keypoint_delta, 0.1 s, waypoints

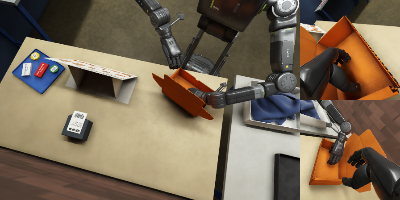R 110 794 473, 8 98 -20, 47 -21 -86, 44, tips 15 18 124, 21 76 125, 4 76 125, -12 77 122, -27 79 109. L 235 1002 348, -1 100 0, 77 1 -64, 75, tips 16 -1 124, 21 -92 126, 5 -90 125, -12 -91 121, -27 -93 108. Base. Camera 1818, -2 95 32, 100 2 0

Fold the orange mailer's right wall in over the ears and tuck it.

R478444501561496483513478464t500499500i500501500m500501500r500501500l500501500 L502515500499500503506502497t499496501i500502500m500499501r500500500l500501500 B500501500
